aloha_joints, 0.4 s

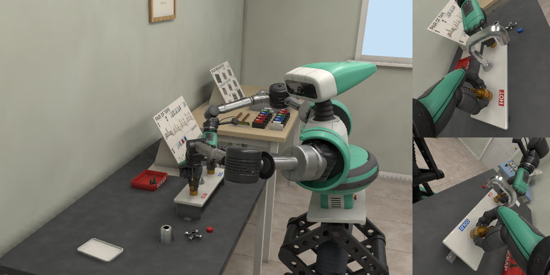R joints 112 46 -109 93 133 -63 -67, 487 -105 106, 0 -1 -100, -20 98 -1, 22, tips 16 28 124, 24 64 125, 6 66 125, -10 42 57, -21 41 51. L joints 119 56 -115 113 100 -42 -5, 488 107 106, 0 1 -100, -53 85 1, 21, tips 16 -30 124, 24 -65 125, 6 -66 125, -10 -41 58, -21 -40 52. Torso joints 215. Base. Camera -2 1510 812, 29 -90 -33, -95 -31 2
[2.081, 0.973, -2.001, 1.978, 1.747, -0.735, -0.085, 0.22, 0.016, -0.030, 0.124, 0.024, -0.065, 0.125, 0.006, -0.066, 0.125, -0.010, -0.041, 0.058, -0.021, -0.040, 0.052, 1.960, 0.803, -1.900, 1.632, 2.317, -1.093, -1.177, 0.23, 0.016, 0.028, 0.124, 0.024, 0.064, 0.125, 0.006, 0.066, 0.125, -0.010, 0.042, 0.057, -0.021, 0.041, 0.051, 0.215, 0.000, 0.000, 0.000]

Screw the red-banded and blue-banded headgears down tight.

[1.814, 0.863, -1.706, 1.669, 2.156, -1.110, -1.008, 0.06, 0.016, -0.054, 0.114, 0.022, -0.053, 0.121, 0.006, -0.053, 0.119, -0.010, -0.042, 0.056, -0.021, -0.041, 0.052, 2.212, 0.902, -2.169, 1.934, 1.980, -0.656, -0.324, 0.06, 0.018, 0.058, 0.112, 0.021, 0.049, 0.121, 0.006, 0.052, 0.119, -0.010, 0.043, 0.056, -0.021, 0.041, 0.051, 0.215, 0.000, 0.000, 0.000]
